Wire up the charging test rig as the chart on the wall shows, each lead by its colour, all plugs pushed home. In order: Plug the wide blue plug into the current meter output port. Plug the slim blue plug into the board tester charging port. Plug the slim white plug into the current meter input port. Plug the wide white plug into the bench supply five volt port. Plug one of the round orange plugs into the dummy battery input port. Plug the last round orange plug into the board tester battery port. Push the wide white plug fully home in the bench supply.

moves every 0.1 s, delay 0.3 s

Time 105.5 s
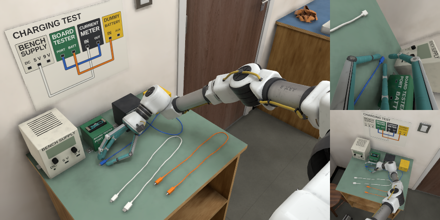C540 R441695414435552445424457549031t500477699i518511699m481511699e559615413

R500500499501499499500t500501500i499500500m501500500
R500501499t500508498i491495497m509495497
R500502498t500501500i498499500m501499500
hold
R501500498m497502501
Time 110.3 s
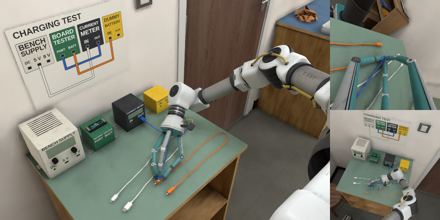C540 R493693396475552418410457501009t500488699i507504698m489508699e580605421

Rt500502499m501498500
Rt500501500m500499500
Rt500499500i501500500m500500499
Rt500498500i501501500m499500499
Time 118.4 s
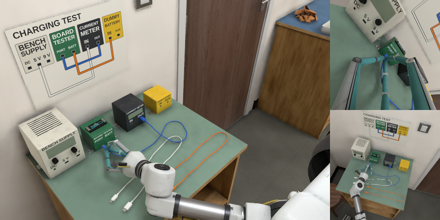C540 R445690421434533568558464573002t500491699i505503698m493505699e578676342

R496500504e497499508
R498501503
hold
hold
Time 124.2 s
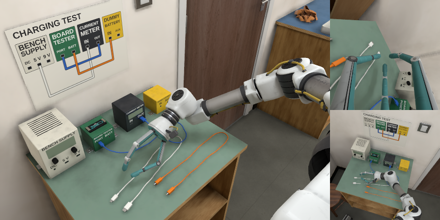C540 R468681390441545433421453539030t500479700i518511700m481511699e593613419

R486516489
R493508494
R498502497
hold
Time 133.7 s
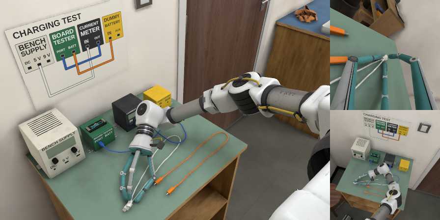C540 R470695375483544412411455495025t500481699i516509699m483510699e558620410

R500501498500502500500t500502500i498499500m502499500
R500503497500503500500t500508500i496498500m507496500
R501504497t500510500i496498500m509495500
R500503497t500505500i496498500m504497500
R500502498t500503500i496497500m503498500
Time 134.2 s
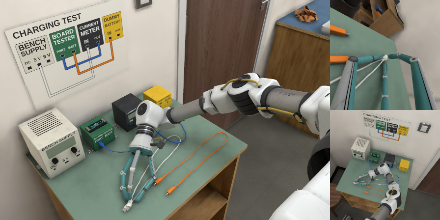C540 R470695375483544412411455495024t500481699i515509699m484509699e558621410

Rt500501500i500499500m501500500
Rt500504499i496497498m506497498
Rt500505499i496498498m506496498
hold
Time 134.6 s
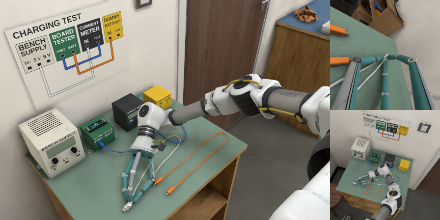C540 R470696374481544412411455497008t500490699i510506699m491505699e559622410

hold
Ri497499500m505496498
hold
hold
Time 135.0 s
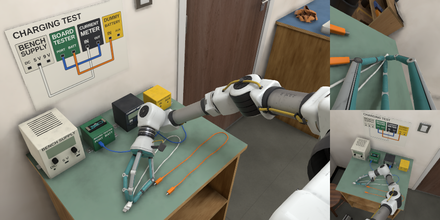C540 R470696375481544412411455497003t500492699i507504698m493505699e559622410

R500492498500502500500i498499499
R501485499500504500500t500503499i499500500m504497499
R502473500500507501500t500502499i501500500m503497499
R503466502500510501500
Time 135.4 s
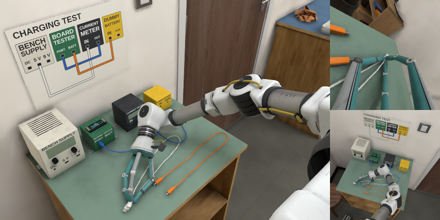C540 R470696375481544412411455497003t500493699i507504699m493505699e559622410

R505467507499515501500m502497499
R507474512499519501500m503497499
R509486516499521501500t500503499i498499499m504496498
R509494519499522502500t500504499i497499499m505496498
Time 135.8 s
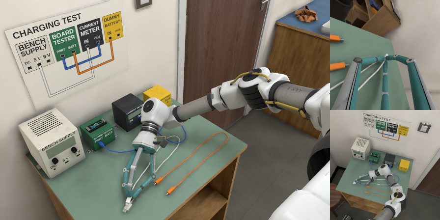C540 R470689375474544414411455504004t500492699i507504699m493505700e568617414

R509499519499522502500
R509501520499523502500m505496498
R509501519499523502500
R509502519500522502500t500503499i499500500m504496498
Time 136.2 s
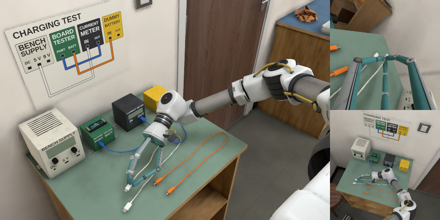C540 R471682381453542423415454526003t500492699i507504698m493505700e586614418

R508501519500522502500t500502499m503497499
R508501519500522502500i500500501
R508501518499523502500m502497499
R508501518500523502500t500502500m503497499
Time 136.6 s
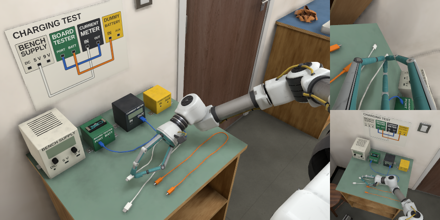C540 R473683390433540438427452549003t500493699i507504698m493505700e602616417

R507502518500522502500m502497499
R507502518500522502500i501500500
R506502518499522502500
R506501518499523502500
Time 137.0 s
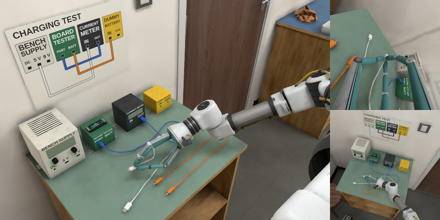C540 R475684399417539459444451567004t500492699i507504699m493505700e616619413

R506501518500523502500
R506501518500523502500
R505501518500523502500
R505501518500523502500m502498499
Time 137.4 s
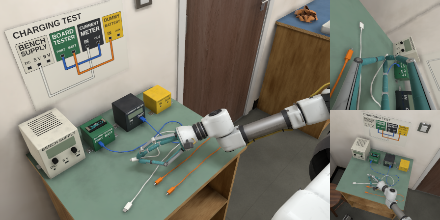C540 R476684407409537482465451580004t500492700i508504699m493505700e626626406

R505501518500523502500
R505502518500523502500
R504501518500523502500
R504502519500523502500
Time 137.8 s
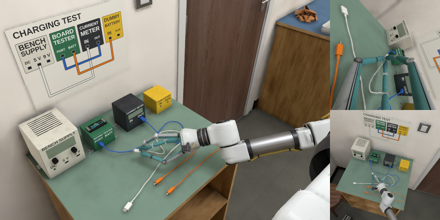C540 R478685416407535508489451587004t500492700i508504699m493505700e632639392

R503501519500523502500
R503502519500523501500e475537452
R501502520500523501500e467535454
R498503521501523501500e460532456
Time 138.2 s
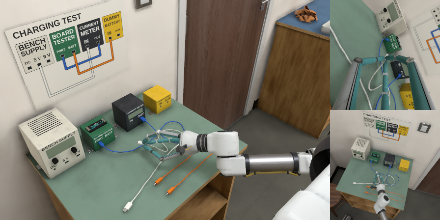C540 R480686425412533533514452586004t500492700i508504699m493505700e630655375

R493505520501520502500
R489507518501516501500
R488507515500511501500
R490506510500507501500
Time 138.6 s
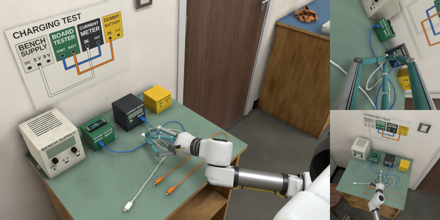C540 R482687434424532556538453579004t500492700i508504699m493505700e620668359

R494503505500504500500
R497501502
R498498500501501500500
hold
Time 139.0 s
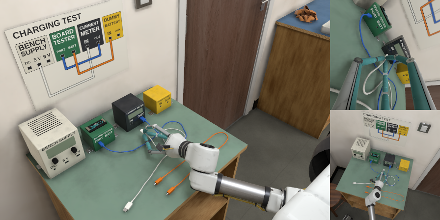C540 R478690441433531567551453572004t500492700i508504699m493505700e606674350

hold
hold
R500499499
hold
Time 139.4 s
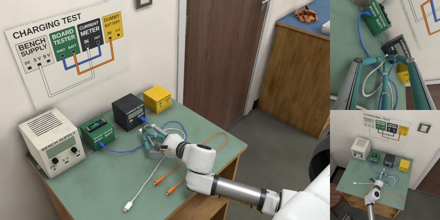C540 R478691442434531569552453571004t500492700i508504699m493505700e604674349

R499499500
R493499508498498503500
R486498516496496506500
R483498519496497506500
R485498515
R489499509e492497513
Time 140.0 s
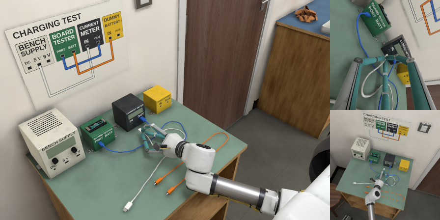C540 R476691443433530568552455572004t500492700i508504699m493505700e603674349

R493499506e495497511
R496500505e497498508
R497500505e496499505
R497500503
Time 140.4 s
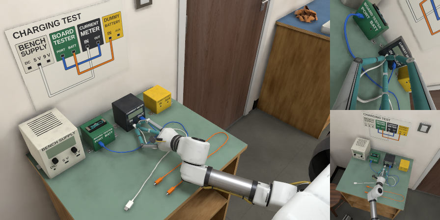C540 R471691448430529565553459575004t500492700i508504699m493505700e599673355

hold
hold
hold
R500497499
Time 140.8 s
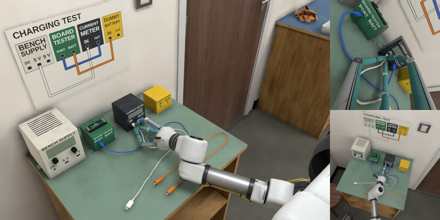C540 R469691450430530565552459575004t500492700i508504699m493505700e597673356

R499496499500501500500
R498496500
R496496502
R495496504
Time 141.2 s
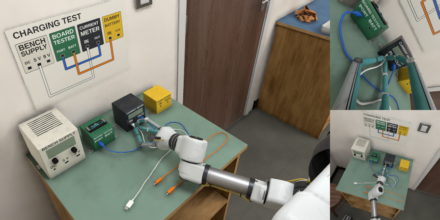C540 R470691450430530565552459575004t500492700i508504699m493505700e597673357

R493497505
R493497505
R492497506
hold
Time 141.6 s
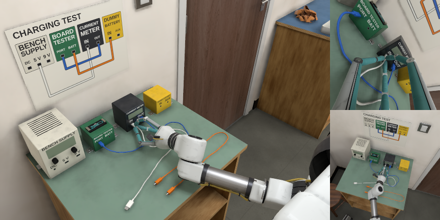C540 R469690451431530566553459574004t500492700i508504699m492504699e596673357

Ri499500500m504499500
Rt500504499m505499500
Ri498499499m506498499
Rm505498499
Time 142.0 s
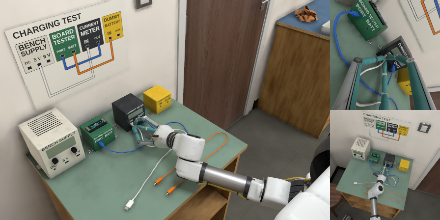C540 R468690452431530566553459574005t500491700i508504699m492504699e595673358

hold
R497497501t500500499i503502500m501501500
R498497500t500492500i508505501m495505501
R499497499t500488500i511507501m490507501
R501497497t500488500i509505501m490508501
R503498495t500494500m493504500
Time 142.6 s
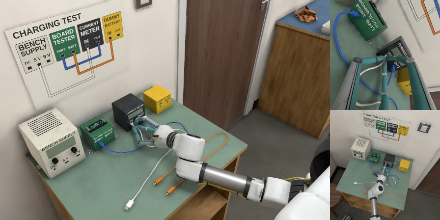C540 R468690452431530566553459574006t500491699i508504699m491503699e595673358

R505498493t500499500m498501500
R508496490
R512493486
R516487484501497499500
